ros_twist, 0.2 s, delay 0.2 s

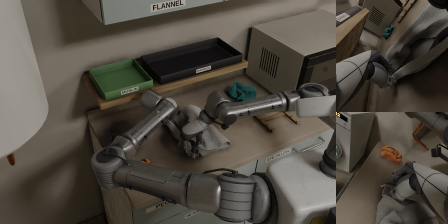R 537 209 38, 0 -2 -100, -2 100 -2, 0, tips 18 48 131, 31 59 135, 6 64 136, -11 57 132. L 734 266 58, 35 11 -93, -48 87 -8, 1, tips 17 -44 134, 25 -61 135, 6 -62 136, -11 -55 132. Base. Camera -419 521 996, 78 -18 -61, -23 -97 -1

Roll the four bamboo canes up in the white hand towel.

right_twist: {linear: {x: -0.005, y: -0.036, z: 0.054}, angular: {x: 0.07, y: 0.01, z: -0.03}}
right_gripper: {position: 0.000}
right_thumb: {thumb_x: 0.000, thumb_y: 0.000, thumb_z: 0.000}
right_index: {index_x: -0.002, index_y: -0.014, index_z: -0.010}
right_middle: {middle_x: 0.000, middle_y: 0.000, middle_z: 0.000}
right_ring: {ring_x: 0.000, ring_y: -0.007, ring_z: -0.003}
left_twist: {linear: {x: -0.009, y: -0.037, z: 0.032}, angular: {x: 0.00, y: 0.00, z: 0.00}}
left_gripper: {position: 0.000}
left_thumb: {thumb_x: 0.000, thumb_y: 0.000, thumb_z: 0.000}
left_index: {index_x: 0.000, index_y: 0.000, index_z: 0.000}
left_middle: {middle_x: 0.000, middle_y: 0.000, middle_z: 0.000}
left_ring: {ring_x: 0.000, ring_y: 0.000, ring_z: 0.000}
cmd_vel: {linear: {x: 0.000, y: 0.000}, angular: {z: 0.00}}
